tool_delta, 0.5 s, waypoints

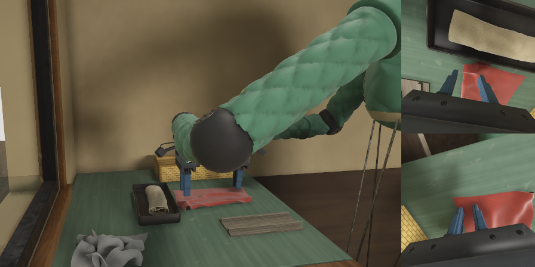R 139 446 1376, -6 100 -2, 23 0 -97, 22. L -47 400 1176, 0 100 0, -23 0 97, 46. Base. Camera 467, 0 18 98, 100 -1 0

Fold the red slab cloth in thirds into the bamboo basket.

R500500506500500500496 L500500500 B500500500
